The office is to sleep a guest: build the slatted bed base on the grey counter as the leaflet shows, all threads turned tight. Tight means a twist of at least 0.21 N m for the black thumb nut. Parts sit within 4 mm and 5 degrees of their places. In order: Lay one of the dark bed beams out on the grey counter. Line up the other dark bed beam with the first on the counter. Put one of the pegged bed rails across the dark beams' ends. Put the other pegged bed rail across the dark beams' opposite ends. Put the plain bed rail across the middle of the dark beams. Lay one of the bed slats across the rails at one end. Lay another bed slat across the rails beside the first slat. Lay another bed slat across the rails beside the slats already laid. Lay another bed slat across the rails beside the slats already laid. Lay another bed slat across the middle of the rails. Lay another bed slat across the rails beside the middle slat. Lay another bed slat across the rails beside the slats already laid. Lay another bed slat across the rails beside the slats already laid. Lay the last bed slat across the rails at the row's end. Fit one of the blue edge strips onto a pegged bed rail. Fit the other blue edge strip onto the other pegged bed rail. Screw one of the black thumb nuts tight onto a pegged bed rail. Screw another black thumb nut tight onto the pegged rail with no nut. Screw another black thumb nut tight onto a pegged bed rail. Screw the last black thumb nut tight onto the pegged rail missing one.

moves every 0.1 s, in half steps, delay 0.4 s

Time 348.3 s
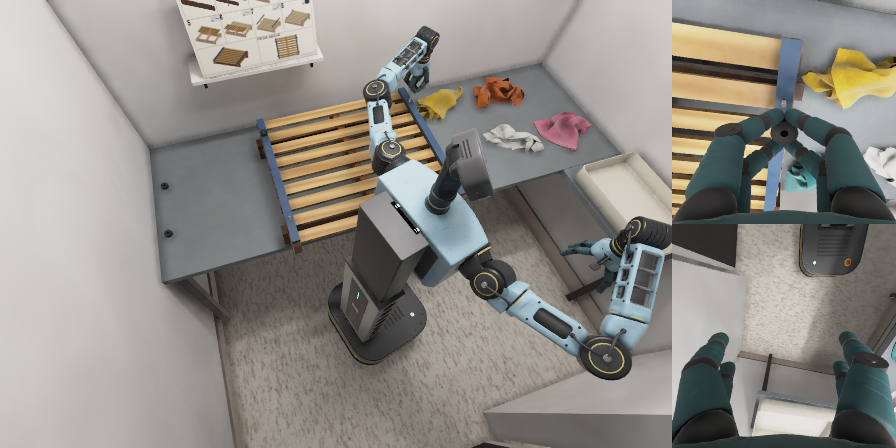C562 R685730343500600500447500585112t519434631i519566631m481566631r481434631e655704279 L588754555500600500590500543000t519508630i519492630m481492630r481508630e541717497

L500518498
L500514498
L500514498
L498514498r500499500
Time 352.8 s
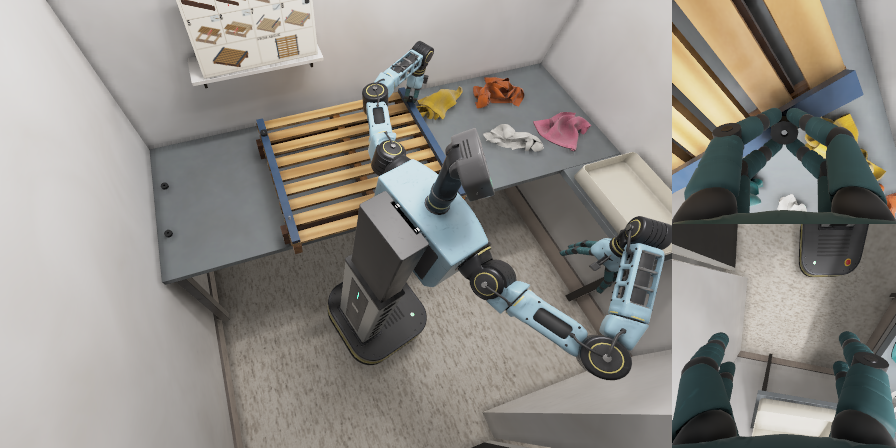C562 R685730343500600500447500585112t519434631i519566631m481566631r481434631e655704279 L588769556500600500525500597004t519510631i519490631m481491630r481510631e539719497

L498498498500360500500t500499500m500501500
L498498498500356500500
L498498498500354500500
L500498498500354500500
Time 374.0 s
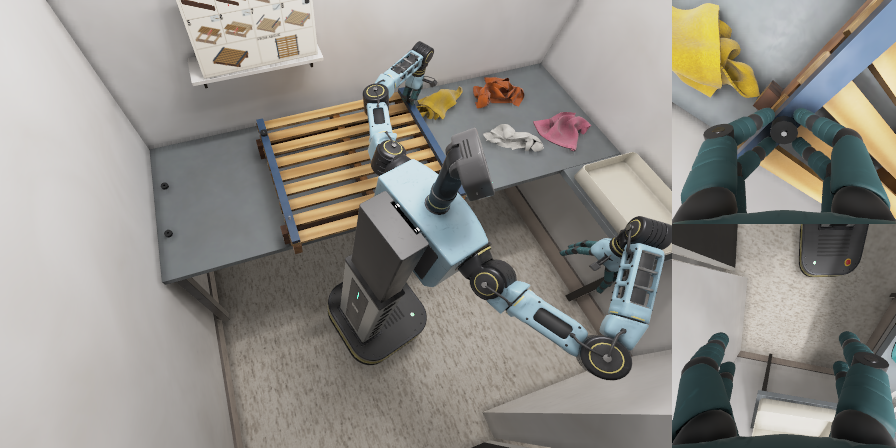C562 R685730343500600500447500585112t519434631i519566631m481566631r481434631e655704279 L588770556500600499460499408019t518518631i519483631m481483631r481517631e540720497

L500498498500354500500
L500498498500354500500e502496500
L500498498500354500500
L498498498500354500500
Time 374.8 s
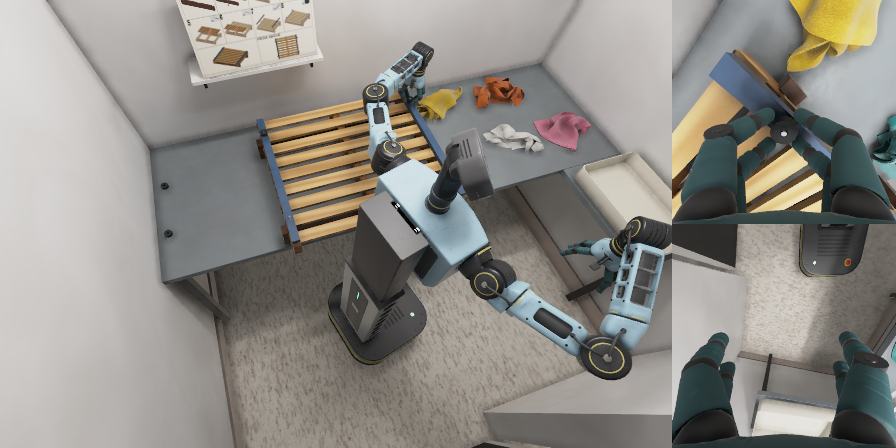C562 R685730343500600500447500585112t519434631i519566631m481566631r481434631e655704279 L588770556500600500594500466019t518518631i519483631m481483631r481517631e540720497

Lt500493497i500510496m500510496r500490496
Lt500485493i500522489m500523488r500478489
Lt500486493i500521489m500522488r500479489
Lt500492497i500513494m500514494r500487494
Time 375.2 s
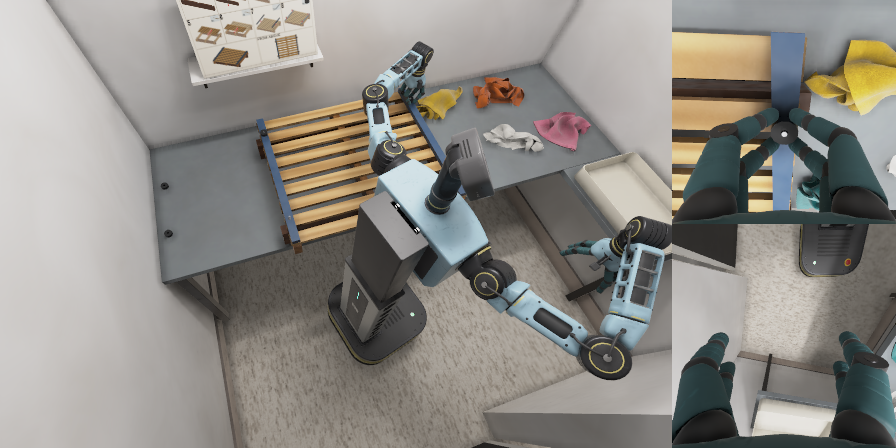C562 R685730343500600500447500585112t519434631i519566631m481566631r481434631e655704279 L587770556500600500594500534010t518513631i519487631m481487631r481513631e540721497

L498496498500508500500m500512495
L498496498500542500500i500511495
L500498498500582500500t499498499i500506497m500507497r500493497
L500498498500612500500t499499500i500505498m500505498r500495498
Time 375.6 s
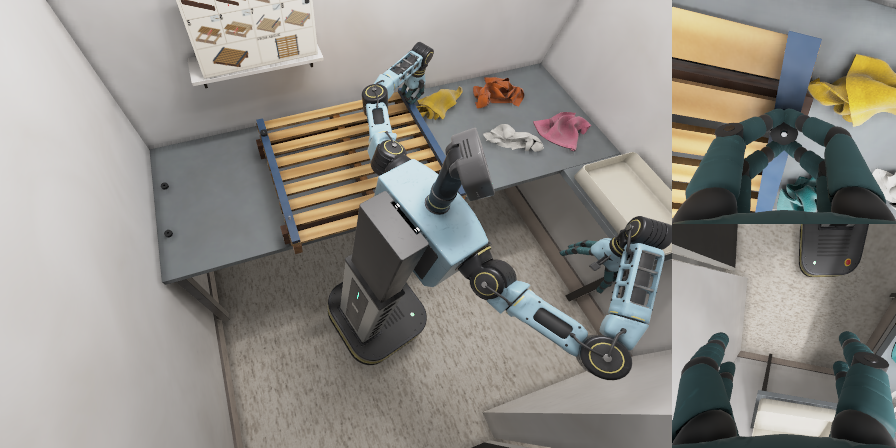C562 R685730343500600500447500585112t519434631i519566631m481566631r481434631e655704279 L588770556500600500587500549000t519505628i519495629m481495629r481506629e539721496

L500498498500626500500i500504498m500504498r500496498e504494501
L500498498500630500500t500499500r500496498
L500498498500632500500i500503499m500503499
L498498498500632500500r500496499
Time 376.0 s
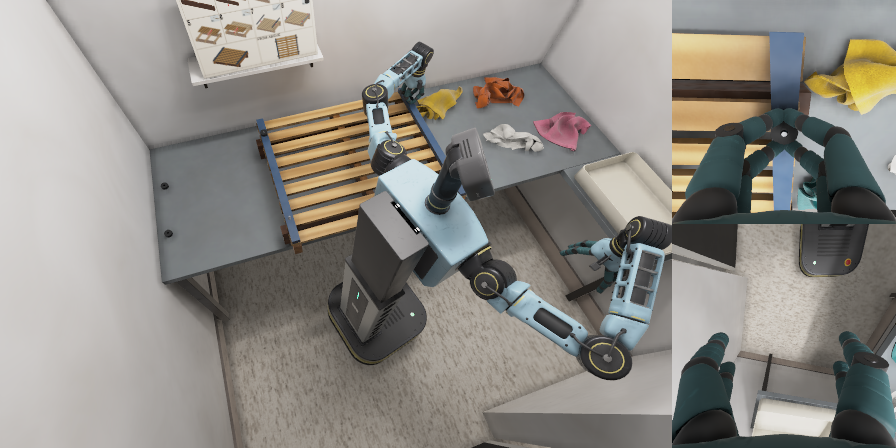C562 R685730343500600500447500585112t519434631i519566631m481566631r481434631e655704279 L588770556500600500597500525000t519506629i519494629m481494630r481507630e539721496

L498498498500632500500t499500500i500502499m500502499r500497499
L498498498500632500500i500502499m500502499r500498499
L498498498500634500500t499501501i500501500m500501500r500498500
L497498496500634500500r500499500
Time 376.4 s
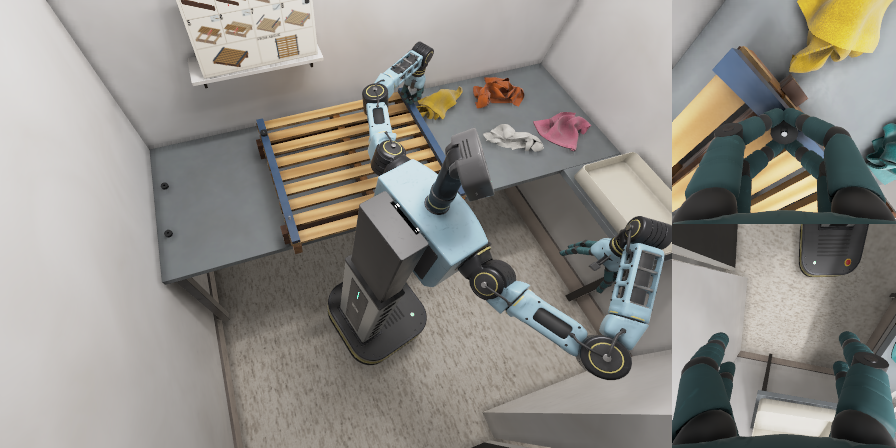C562 R685730343500600500447500585112t519434631i519566631m481566631r481434631e655704279 L588770556500600500589500455000t519506629i519493630m481493630r481508630e540720497

L499498496500632500500i500501500m500501500e500494500
L497498496500632500500i500501500m500500499
L498498498500632500500t500502501m500499500
L498498498500632500500
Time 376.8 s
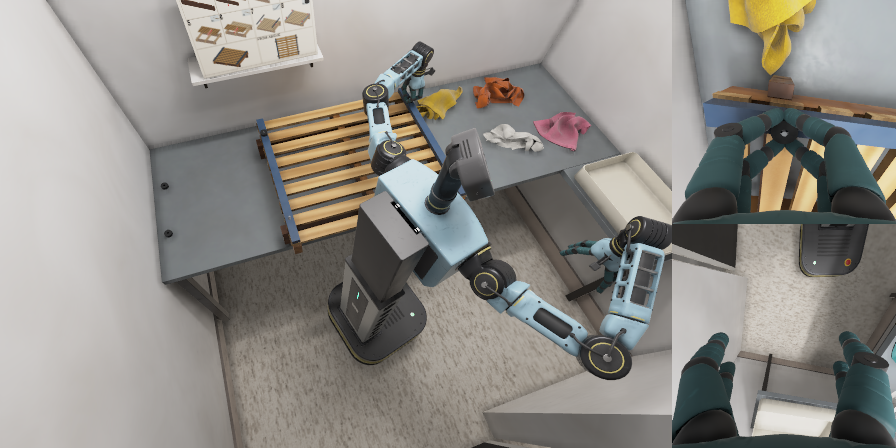C562 R685730343500600500447500585112t519434631i519566631m481566631r481434631e655704279 L588770556500600500535500406000t519507630i519492630m481493630r481509631e540720497

L498498498500632500500i500501500
L498498498500632500500t499503500i500498500m500498500r500502500
L498498498500626500500t499507500i500494500m500494500r500506500
L500500498500592500500t499509500i500492500m500491500r500508500
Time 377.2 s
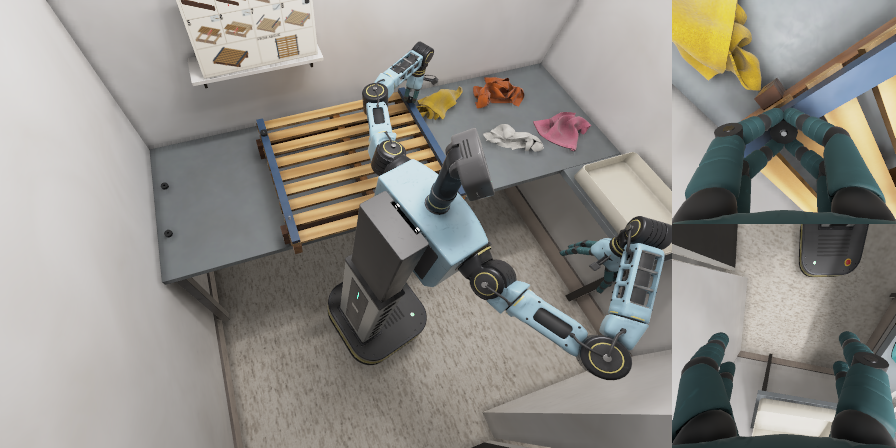C562 R685730343500600500447500585112t519434631i519566631m481566631r481434631e655704279 L588770556500600500463500407000t519507630i519492631m481492630r481508631e539720497

L500500498500552500500t500508501i500492501m500491501
Li500495500m500492501
Li500498500m500497500
hold
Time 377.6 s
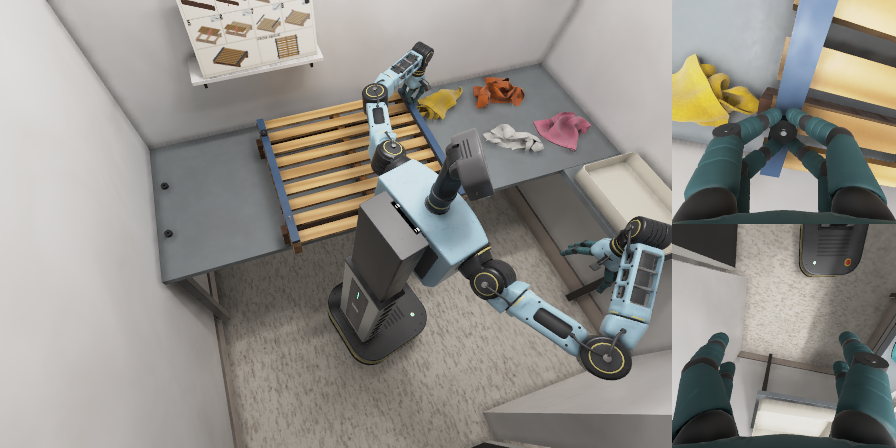C562 R685730343500600500447500585112t519434631i519566631m481566631r481434631e655704279 L587770556500600500411500455007t519511630i519489631m481490630r481511631e539720497

Lm500501500
L498498498500500500500
hold
hold
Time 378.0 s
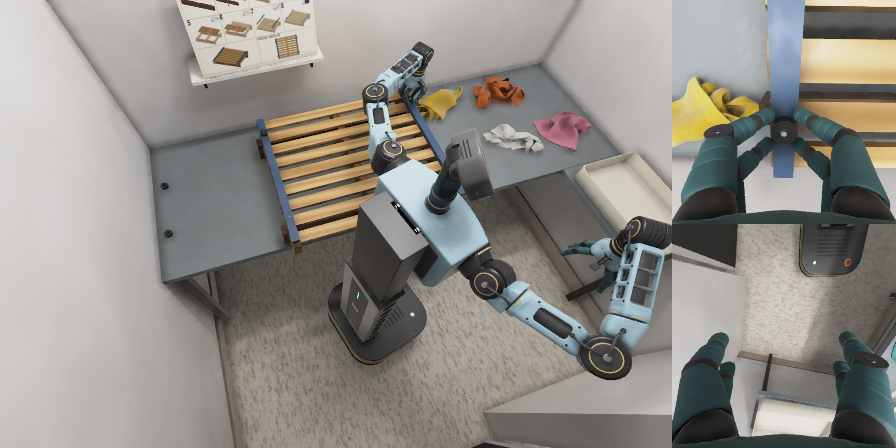C562 R685730343500600500447500585112t519434631i519566631m481566631r481434631e655704279 L588770556500600500405500468019t519517631i519483631m481483631r481517631e540720497

Lt500494499i500505500m500504500r500496500
hold
Lt500495500i500505500m500505500
Lt500496500i500505500m500505500r500496500
Lt500499499i500503499m500503499r500498499
Lt500493496i500512494m500512494r500488495
Lt500489494i500517491m500517491r500483492
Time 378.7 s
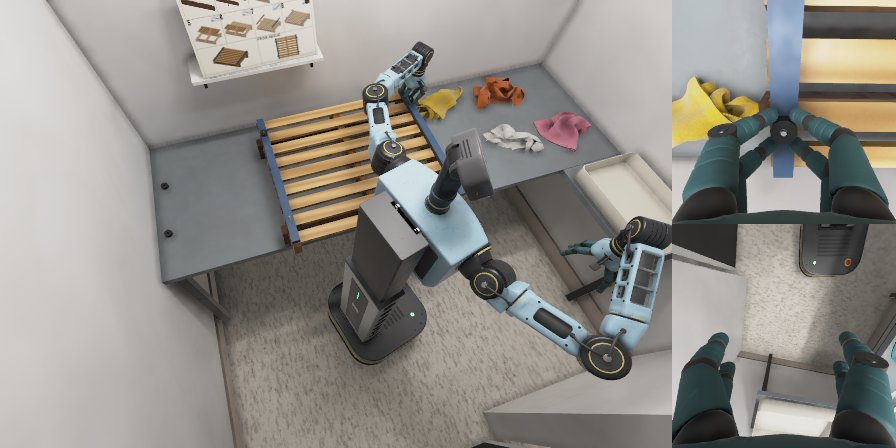C562 R685730343500600500447500585112t519434631i519566631m481566631r481434631e655704279 L588770556500600500405500468010t519513631i519487631m481486631r481514631e540720497

Lt500489495i500517492m500516492
L497496496500522500500t500489495i500518491m500516492r500484492
L497496496500560500500
L497496496500596500500i500516491m500513493r500485492e502494502
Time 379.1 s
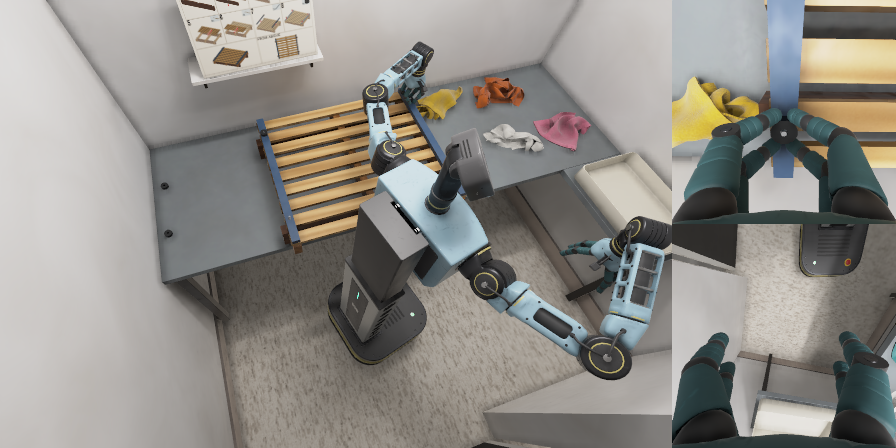C562 R685730343500600500447500585112t519434631i519566631m481566631r481434631e655704279 L588770556500600500405500468003t519510630i519491630m481491629r481509629e540720497

L497496496500616500500t499494497i500515492m500512494r500486493
L497496496500626500500i500514492m500511494r500487493
L497496496500628500500t499493497i500516491m500513493r500485492
L498496498500628500500t499492496i500518490m500515492r500483491
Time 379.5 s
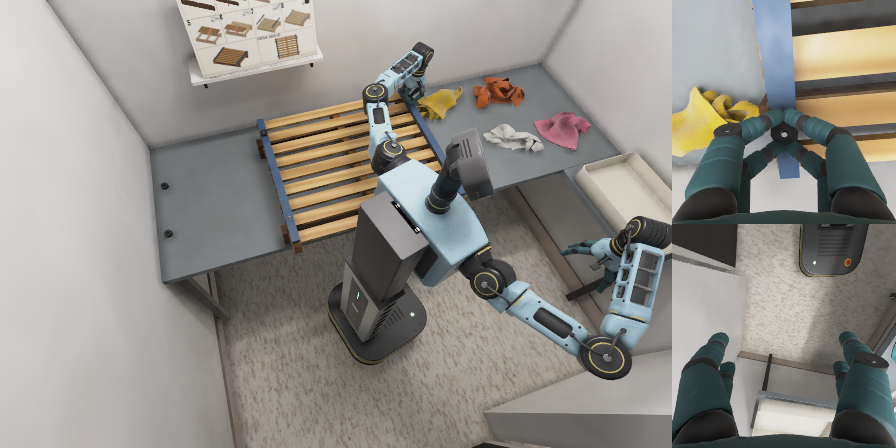C562 R685730343500600500447500585112t519434631i519566631m481566631r481434631e655704279 L588771556500600500402500479000t519506628i519493629m481494628r481507629e540720497

L498496498500628500500t499495498i500513493m500510495r500488494
L498496498500628500500i500514493m500510495
L498496498500630500500t499495498i500517491m500510494r500484492
L498496498500610500500t499494497i500521489m500512493r500481490e502494500
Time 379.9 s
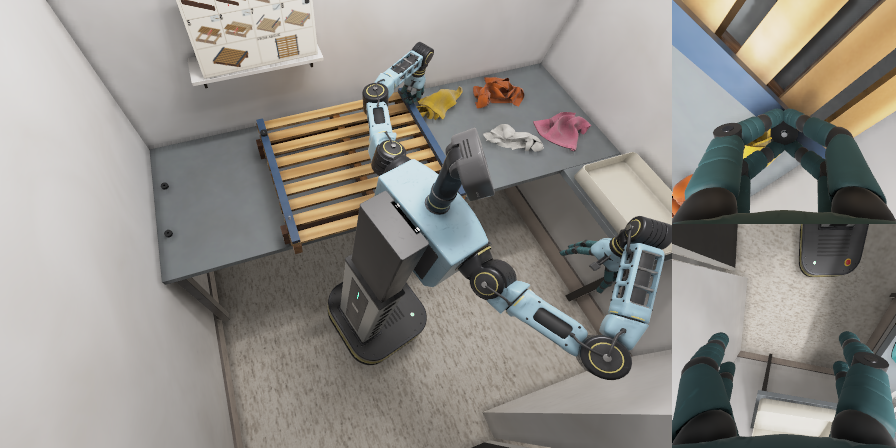C562 R685730343500600500447500585112t519434631i519566631m481566631r481434631e655704279 L588771556500600500414500551000t519506628i519493629m481495628r481507629e539720497

L495494497500572500500t498495498i500521490m500510495r500481491
L496494499t498497499i500518492m500507497r500482492
Lt498500500i500514493m500504498r500486493
Lt498502501i500511495m500501500r500488495
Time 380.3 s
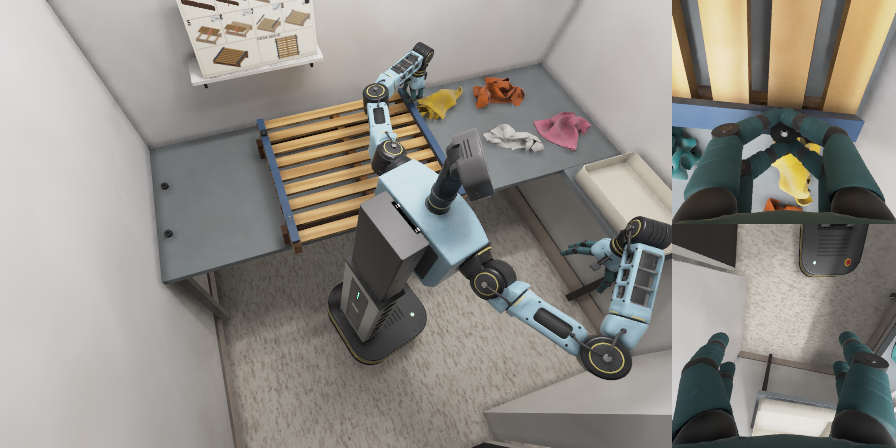C562 R686730343500600500447500585112t519434631i519566631m481566631r481434631e655704279 L588771556500600500468500595000t521501626i519491630m481500626r481510630e540720497

Lt498505502i500507497m500497501r500491496
Lt499505503i500506498m500496502r500492497
Lt499509503i500502499m500491503r500497498
Lt499515504i500493501m500484505r500505500
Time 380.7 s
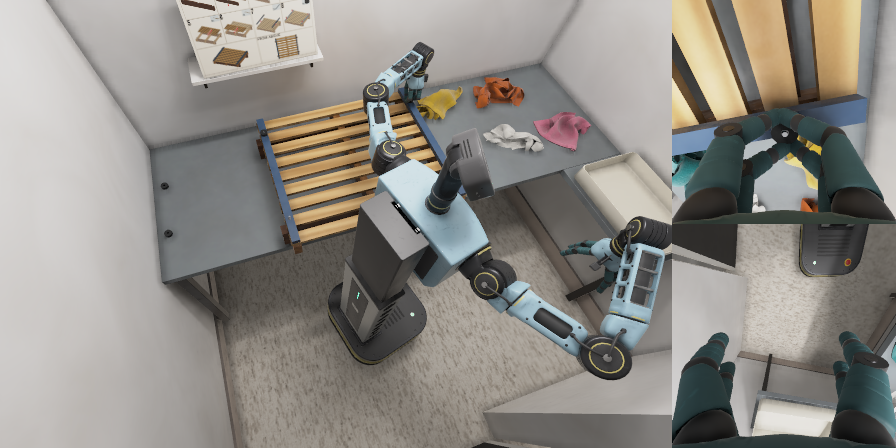C562 R685730343500600500447500585112t519434631i519566631m481566631r481434631e655704279 L588771556499600500490500599000t520499626i519493630m481501626r481510630e540719497

Lt499519504i500488501m500479505r500511501
Lt499517503i500488501m500478505r500512501
Lt499511501i500491500m500480503
Lt499504500i500496500
Lt499500500i500499500m500497500r500501500
Lm500502500
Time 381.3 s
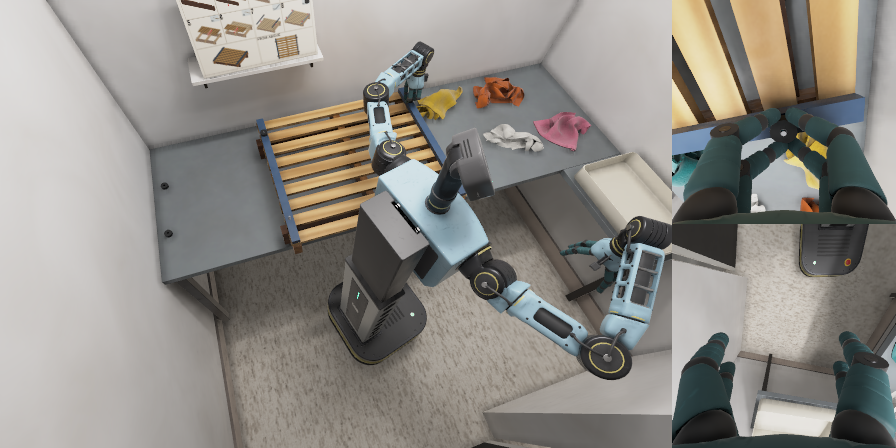C562 R685730343500600500447500585112t519434631i519566631m481566631r481434631e655704279 L588770557500600500490500600010t520513630i519487631m481494628r481513631e540719497

Lt500499500
hold
hold
Lt500497499i500504499m500504499r500496499
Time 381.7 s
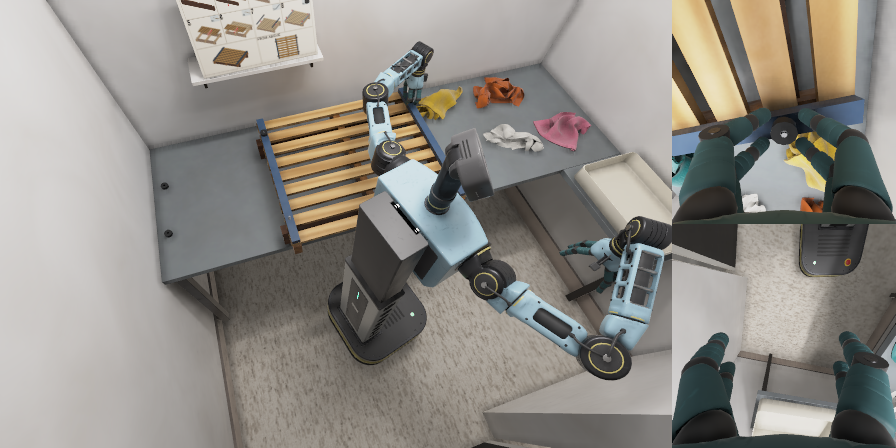C562 R685730343500600500447500585112t519434631i519566631m481566631r481434631e655704279 L587770556500600500490500600028t518522631i519479631m481476631r481521631e540719497

L500498498t500489496i500517494m500517494r500483494
Lt500496499i500506498m500506498r500494498
Lt500489496i500518493m500517493r500483493
Lt500501501i500500501m500500501r500500501
Lt500494499i500510497m500510497r500490497
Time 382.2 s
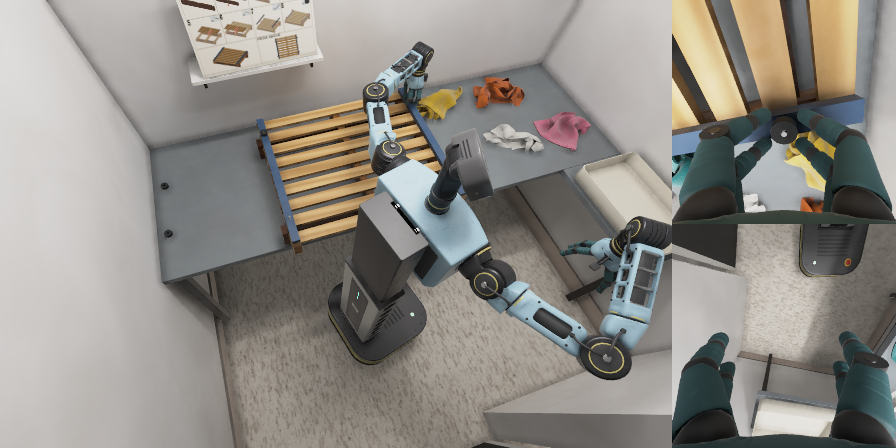C562 R685730343500600500447500585112t519434631i519566631m481566631r481434631e655704279 L587770556500600500490500600025t518521631i519479631m481479631r481521631e540719497

L500498498500478500500t500506503i500490504m500491504r500510504
L500500498500440500500t500506503i500489504m500490504r500511504
L500500498500402500500t500507503i500487504m500489504r500512504
L498500498500380500500t500502501i500495502m500495502r500505502
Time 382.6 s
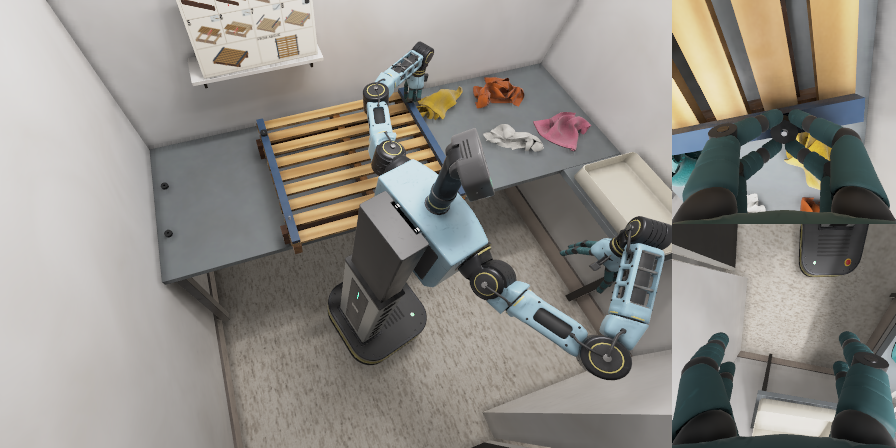C562 R685730343500600500447500585112t519434631i519566631m481566631r481434631e655704279 L588770556500600500490500600005t518512628i519491628m481490627r481509627e540719497

L498498498500372500500t500499500i500501500m500500499r500499500
L498498498500370500500t500498499m500502499
L500498498500390500500i500502499
L500500498502430500500
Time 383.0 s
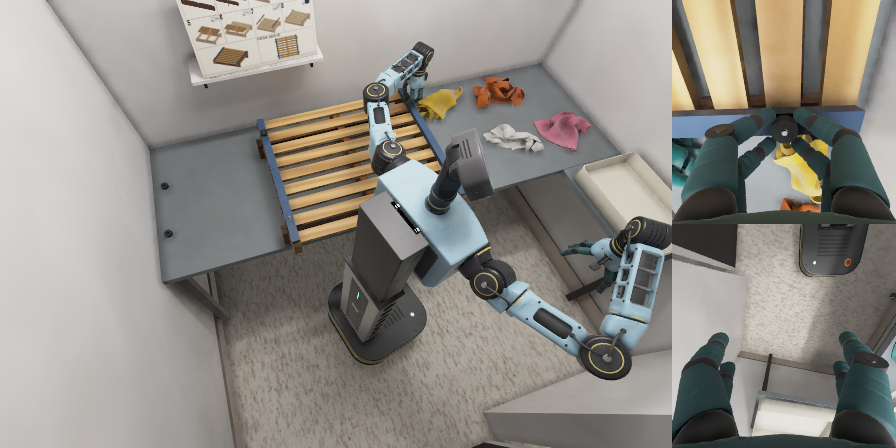C562 R685730343500600500447500585112t519434631i519566631m481566631r481434631e655704279 L588770556500600500465500594020t518518632i519482632m481482631r481518631e540719497

L500498498502466500500
hold
Lt500495500i500505500m500505500r500494500
hold
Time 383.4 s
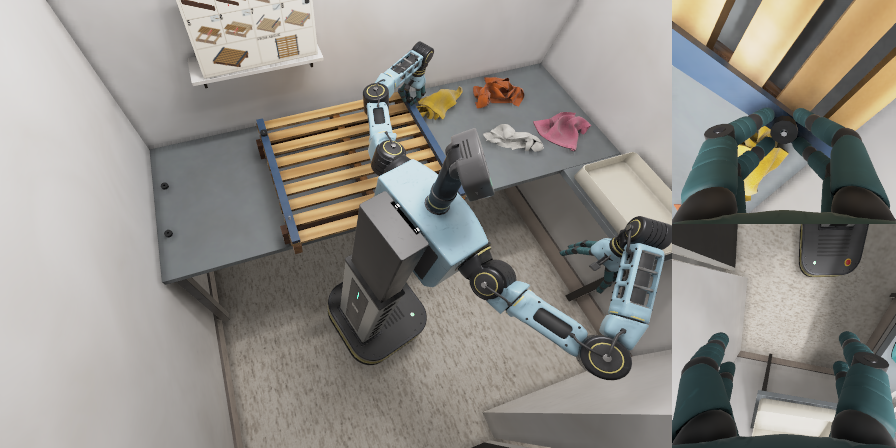C562 R685730343500600500447500585112t519434631i519566631m481566631r481434631e655704279 L588770556500600500413500549019t518517631i519482632m481482631r481518632e540720497

Lt500495500i500505500m500505500r500494500
Lt500496500i500505500m500505500r500496500
Lt500492497i500512496m500512496r500488495
Lt500488495i500518492m500517492r500482491
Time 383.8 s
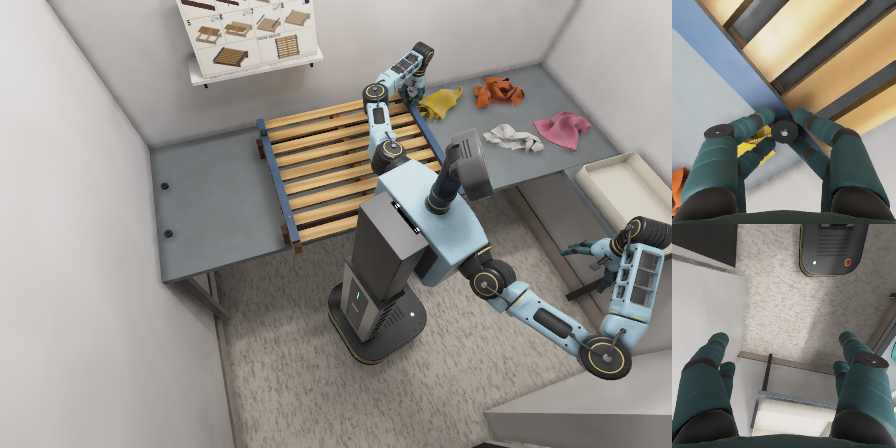C562 R685730343500600500447500585112t519434631i519566631m481566631r481434631e655704279 L588770556500600500407500536016t518516631i519484631m481483631r481516631e540720497

L498498498500524500500t500489495
L500498498500566500500t500493497i500511495m500510496r500489495e502490502
L500498498500606500500t500495498i500508497m500507497r500492497
L500496498500630500500t500497499i500506497m500503498r500495498
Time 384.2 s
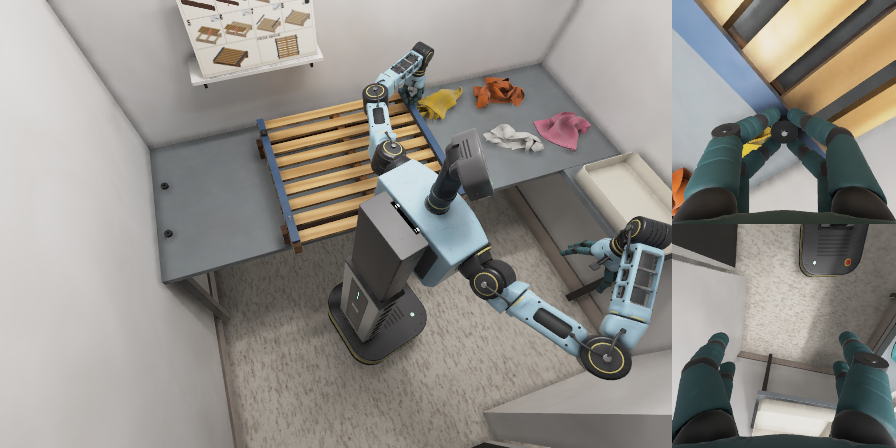C562 R685730343500600500447500585112t519434631i519566631m481566631r481434631e655704279 L588770556500600500407500536004t518510631i519490631m481491631r481510631e540720497

L498496498500640500500t499499500i500506498m500501500r500494498
L498496498500644500500t499501501i500506498m500498501r500493498
L498496498500622500500t498504502i500507498m500495502r500494498
L498496498500580500500t498506502i500506498m500494503r500495498
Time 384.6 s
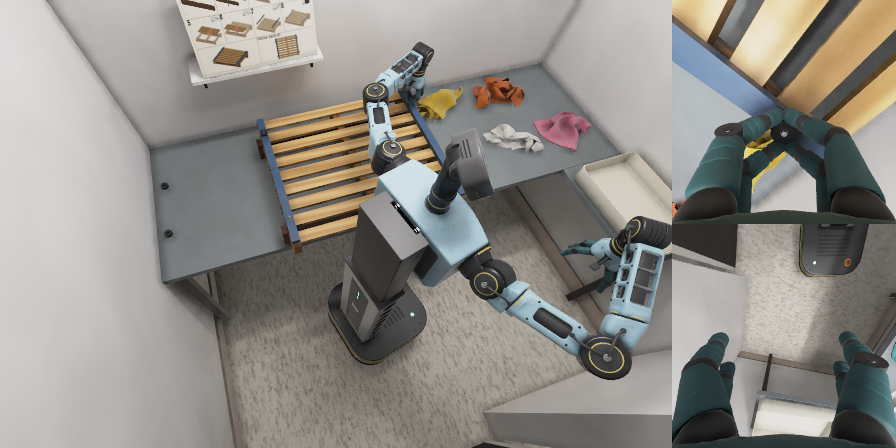C562 R685730343500600500447500585112t519434631i519566631m481566631r481434631e655704279 L588770556500600500415500553000t519506629i519493630m481495629r481506629e540719497

Lt498503502r500493498
Lt498504502m500494503
Li500505498r500494498
Li500504499m500493504
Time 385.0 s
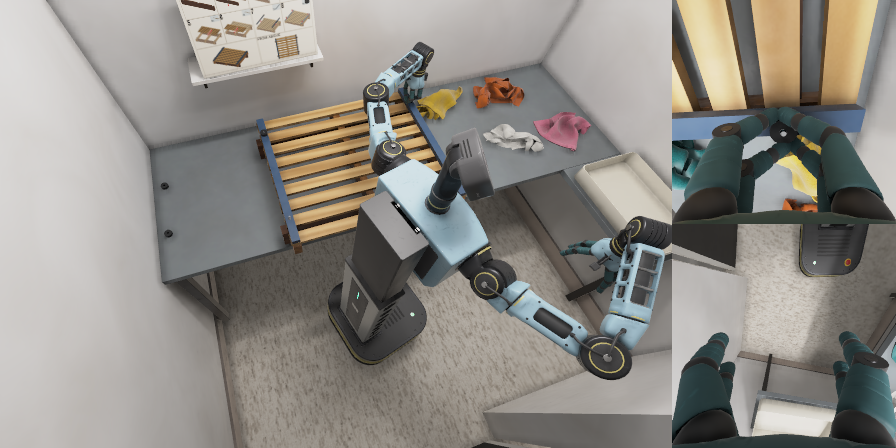C562 R685730343500600500447500585112t519434631i519566631m481566631r481434631e655704279 L588771557500600500483500598000t521502628i519488632m481501626r481511632e540719497

Lt499505502r500495498
Lt499508502i500501499m500489504r500498498
Lt499514502i500495499m500484504r500505499
Lt499518502i500491499m500480504r500509499
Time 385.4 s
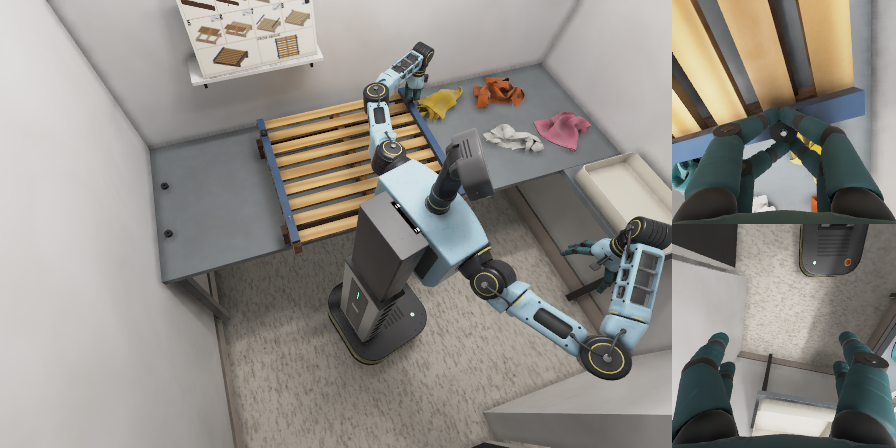C562 R685730343500600500447500585112t519434631i519566631m481566631r481434631e655704279 L588770556500600500499500600000t520502629i519489632m481500627r481511632e540719497

L497498496t499516502i500491499m500478504
Li500493500m500481503
Lt499503500i500497500m500491501
Lt499500500m500498500
Lm500502500
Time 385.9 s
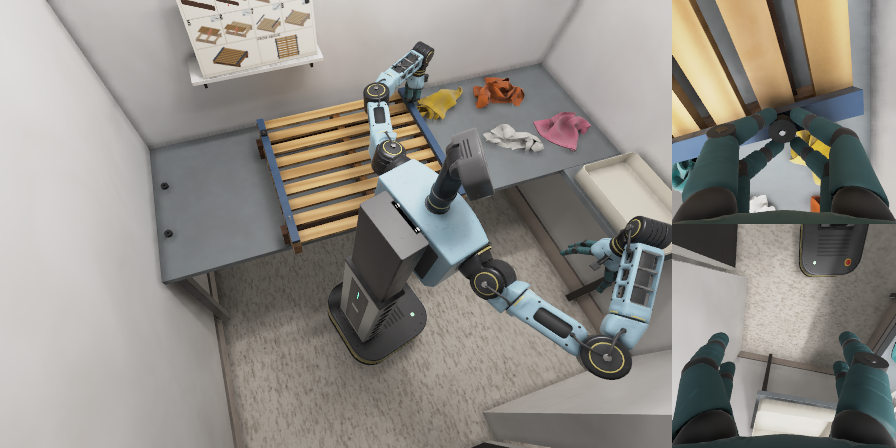C562 R685730343500600500447500585112t519434631i519566631m481566631r481434631e655704279 L588770557500600500499500600013t519514631i519485631m481493629r481515632e540719497

hold
hold
L497476496
L497454496
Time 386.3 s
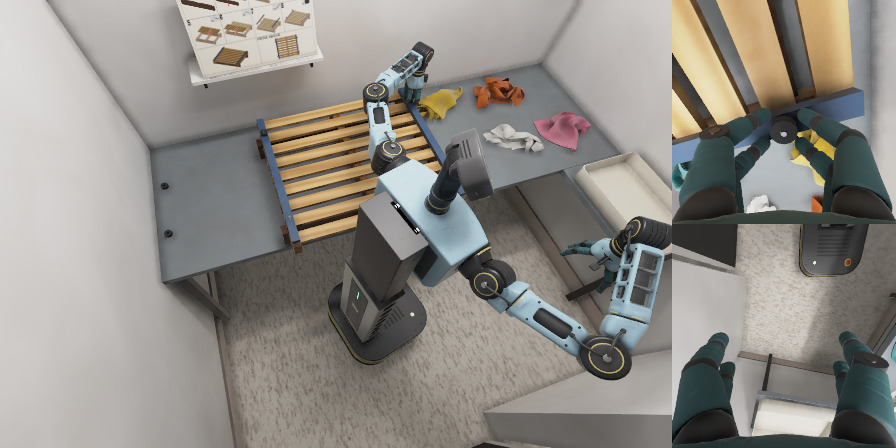C562 R685730343500600500447500585112t519434631i519566631m481566631r481434631e655704279 L588770556500600500500500600027t518522631i519479631m481477631r481520631e540719497

L497436494500496498500
L497432490500490500500
L495426480500478500500
L489426469500468500500t500501500i500499500m500499500r500502500
L486438456500460500500
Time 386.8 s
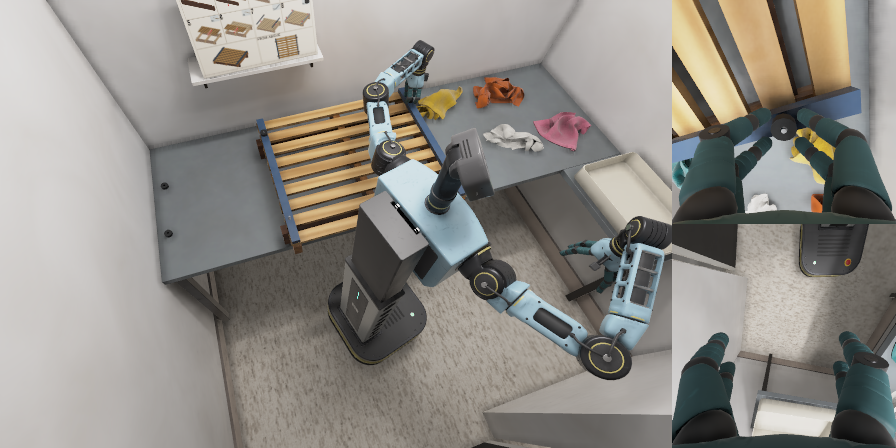C562 R685730343500600500447500585112t519434631i519566631m481566631r481434631e655704279 L588768556500600500500500600026t518521631i519479631m481479631r481520631e540719497

L480456446500456500500
L477480439500454500500
L477500437498454500500
L477514437498454500500
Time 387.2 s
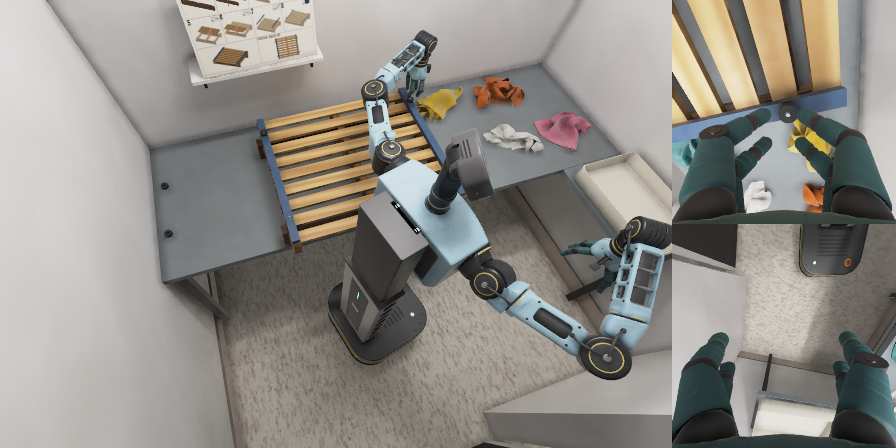C562 R685730343500600500447500585112t519434631i519566631m481566631r481434631e655704279 L587756554500600500490500599027t518521631i519479631m481479631r481521631e538716497

L479524438498454500500
L480530442498454500500
L482532446498458498500
L484528456498464498500
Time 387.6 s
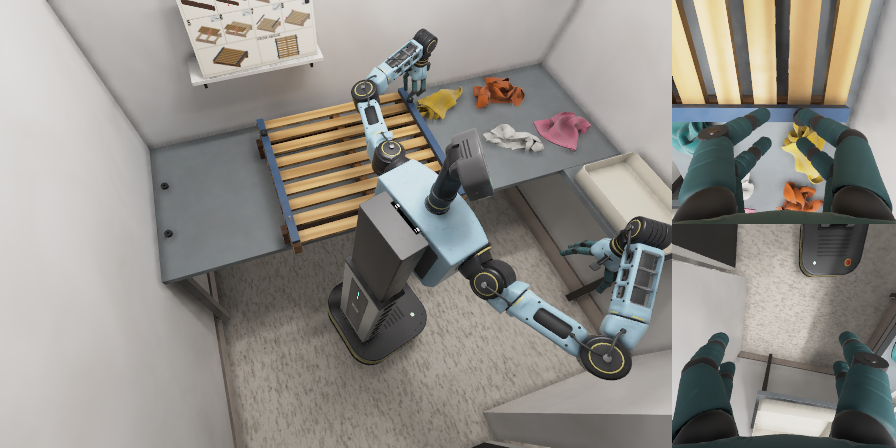C562 R685730343500600500447500585112t519434631i519566631m481566631r481434631e655704279 L584751545500600501466499594028t518522631i519478631m481478631r481522632e529716495

L487524466498472498500
L491514479498482500500
hold
hold
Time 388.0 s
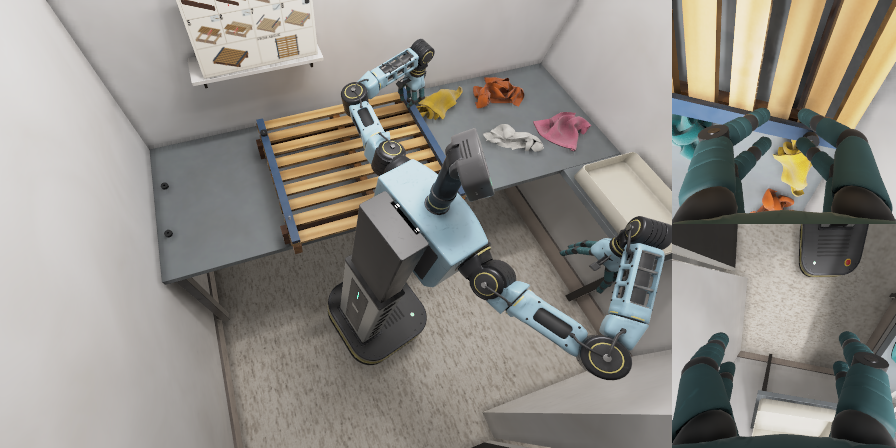C562 R685730343500600500447500585112t519434631i519566631m481566631r481434631e655704279 L581755536500600501443499582028t518522631i519478631m481478631r481522632e520716492

hold
hold
hold
hold
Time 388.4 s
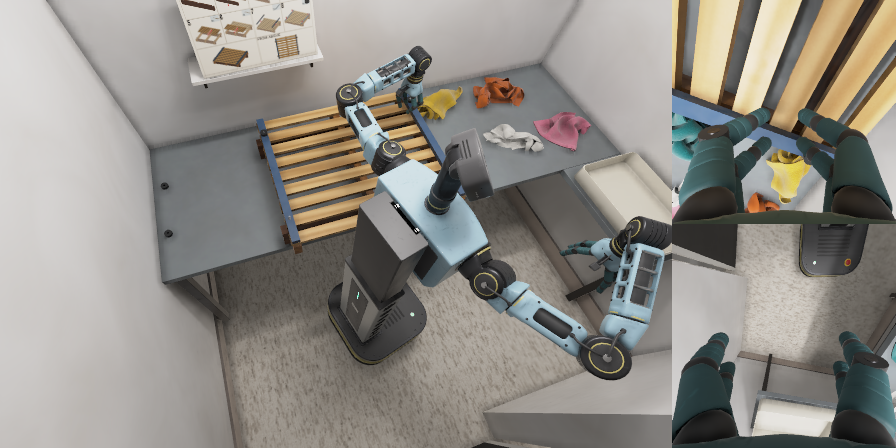C562 R685730343500600500447500585112t519434631i519566631m481566631r481434631e655704279 L580758532500600500433500575028t518522631i519478631m481478631r481522632e516716490

B499501504
B496502511
B493503520
B490504528
B487506536
B484507544
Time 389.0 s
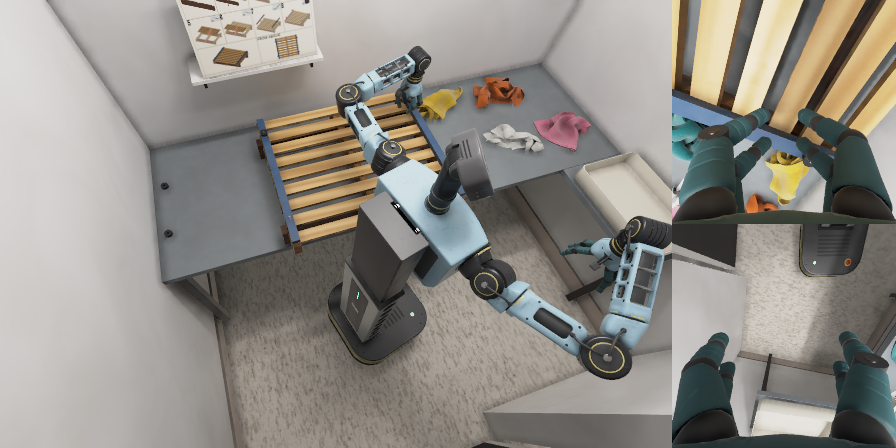C562 R685730344500600500446500584112t519434631i519566631m481566631r481434631e655704279 L578758532500600500433500574028t518522631i519478631m481478631r481522632e516716490

B482508551
B480509558
B478510564
B475510569
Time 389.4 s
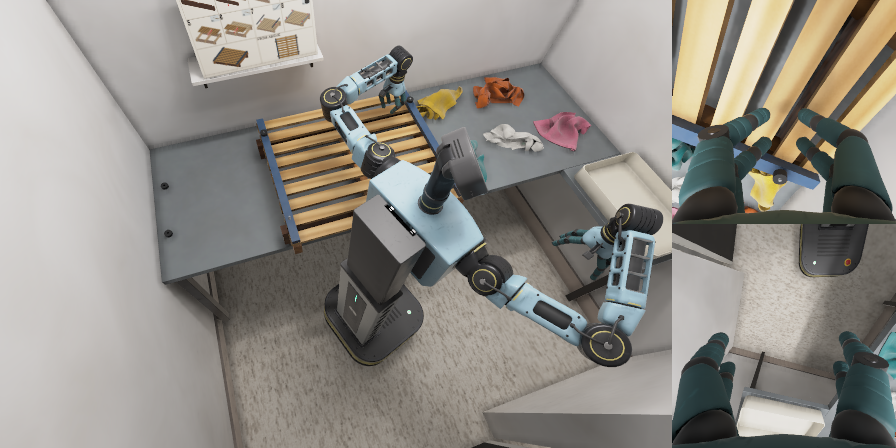C562 R682730354500600500439500579112t519434631i519566631m481566631r481434631e657704286 L559758532500600500426500568028t518522631i519478631m481478631r481522632e502716486

B473511574
B472511578
B471512582
B470512584
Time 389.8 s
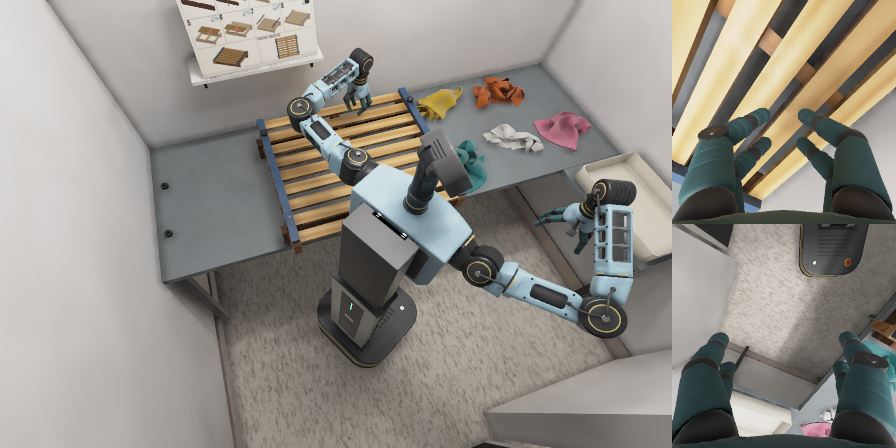C562 R674730373500600500426500568112t519434631i519566631m481566631r481434631e661704301 L521759527500600500416500554028t518522631i519478631m481478631r481522632e475716473

B470512585
B470512586
B469512587
B469512586
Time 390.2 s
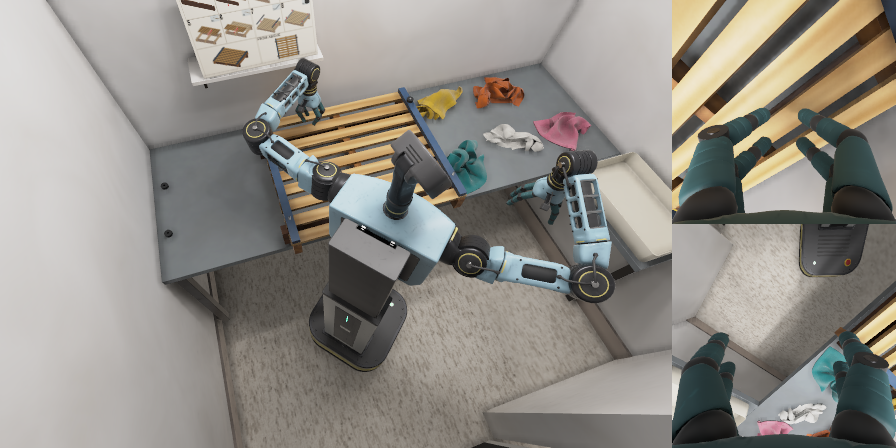C562 R657730396500600500413500549112t519434631i519566631m481566631r481434631e661704322 L473759511500600500406500533028t518522631i519478631m481478631r481522632e442716448

B470512584
B471512581
B472512578
B474511574
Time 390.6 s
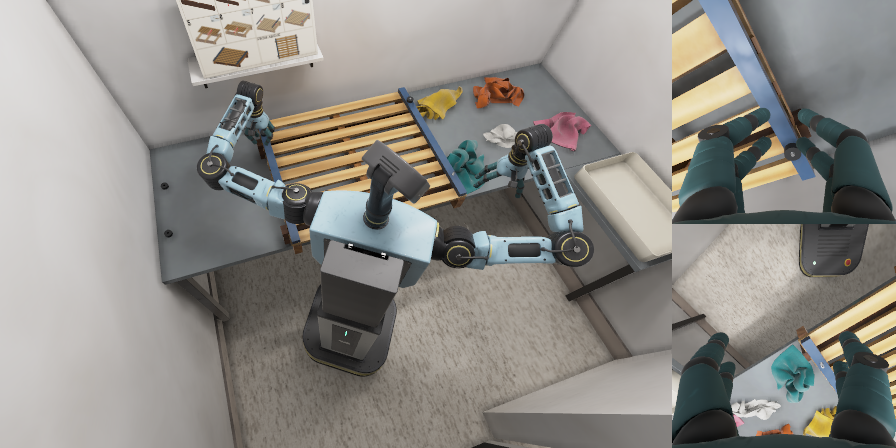C562 R634730416500600500403500526112t519434631i519566631m481566631r481434631e656704345 L427759481500600500400500508028t518522631i519478631m481478631r481522632e413716412

B476510569
B478509563
L504498499 B480509557
B482508551
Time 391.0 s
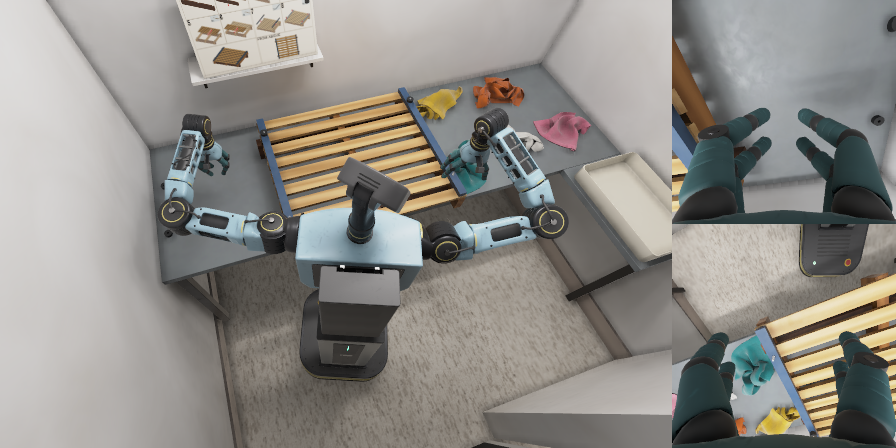C562 R611730427500600500400500505112t519434631i519566631m481566631r481434631e646704365 L396759448500600500401500488028t518522631i519478631m481478631r481522632e394716373

B484507544
B487506536
B490504528
B493503520
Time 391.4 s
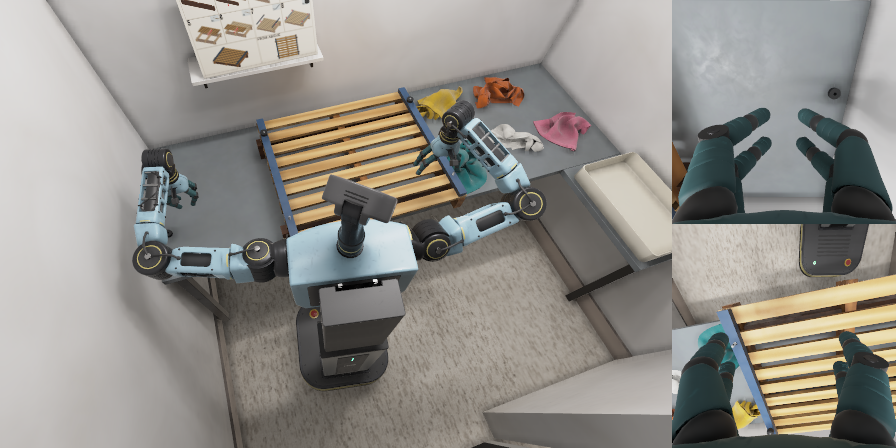C562 R587730433500600500401500484112t519434631i519566631m481566631r481434631e635704379 L372759410500600500405500468028t518522631i519478631m481478631r481522632e386716339

B496502512
hold
hold
hold
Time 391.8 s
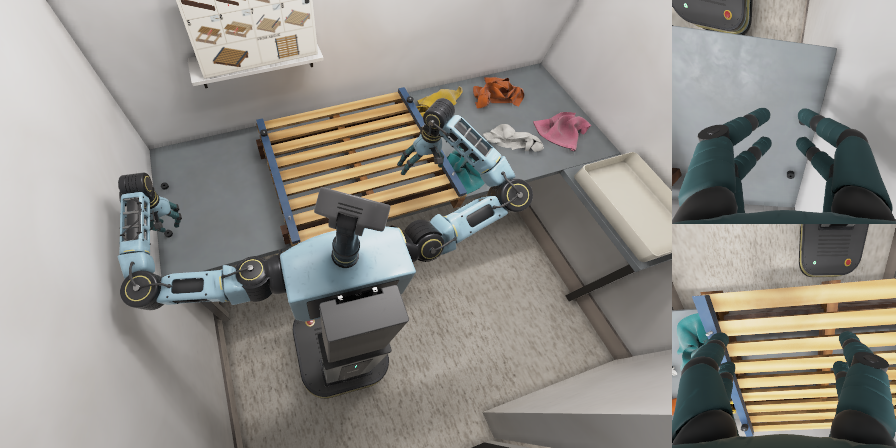C562 R576730434500600500403500475112t519434631i519566631m481566631r481434631e628704386 L364759391500600500409500459028t518522631i519478631m481478631r481522632e384716319

hold
hold
hold
hold
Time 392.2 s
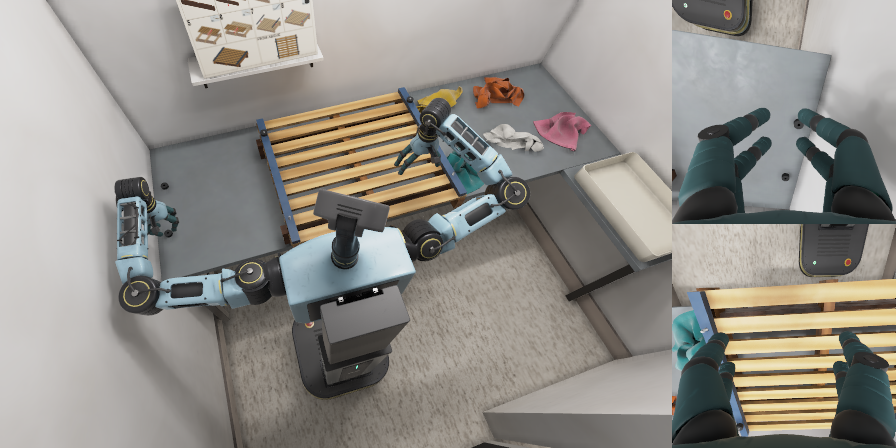C562 R573730435500600500404500473112t519434631i519566631m481566631r481434631e626704387 L362759387500600500410500457028t518522631i519478631m481478631r481522632e384716315

hold
L494510511500482500500
L485524524500462502500
L473544540501436504500
L465560550501418504500
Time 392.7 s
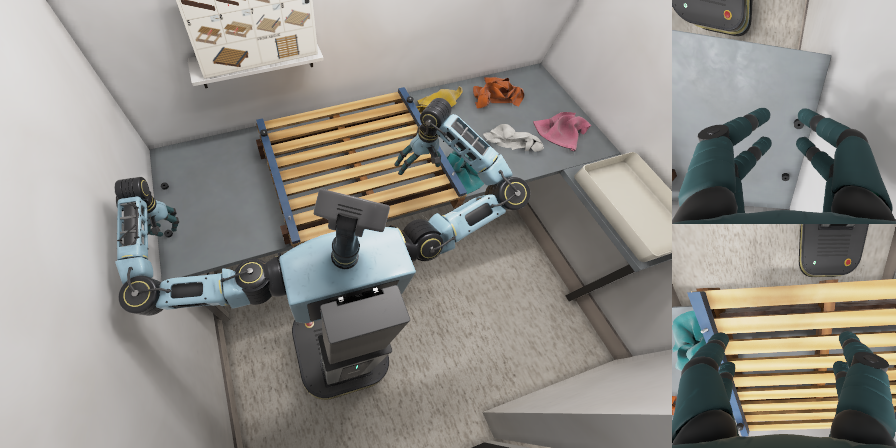C562 R574730435500600500404500473112t519434631i519566631m481566631r481434631e626704387 L362759387500600500410500457028t518522631i519478631m481478631r481522632e384716315

L461574550501404506500
L458582546501400506500
L457588539501396508500
L458590534503396508500
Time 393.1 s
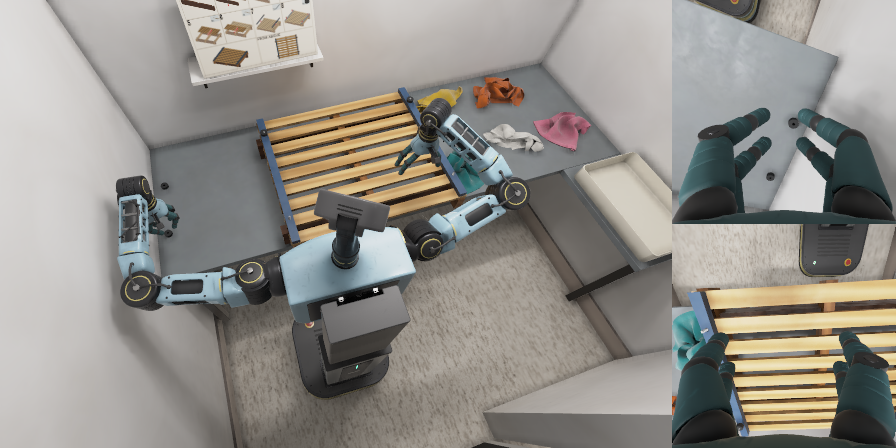C562 R574730435500600500404500473112t519434631i519566631m481566631r481434631e626704387 L359763392499600500421499438028t518522631i519478631m481478631r481522632e384717319

L460594530503398508500
L462594528505402507500
L465582525505416505500
L473566520505434505500
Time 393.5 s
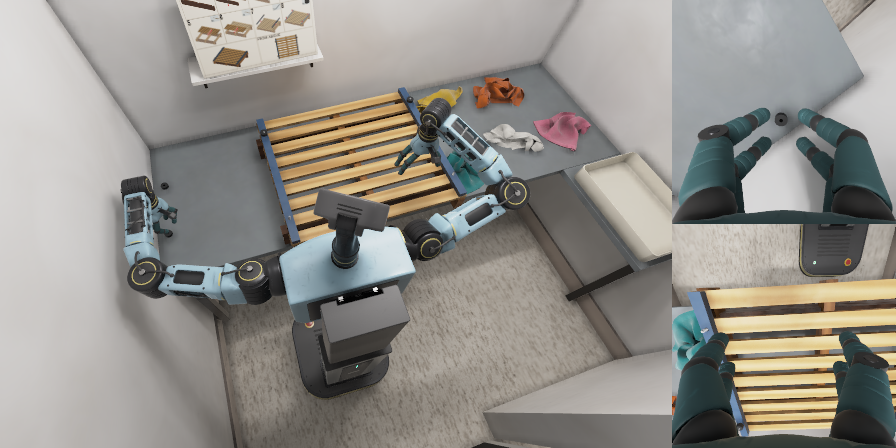C562 R574730435500600500404500473112t519434631i519566631m481566631r481434631e626704387 L353774399498600498459498409028t518522631i519478631m481478631r481522632e384720328

L483548510503458504500
L492534503e505504520
L498522500e504504512
L500512500e503498504
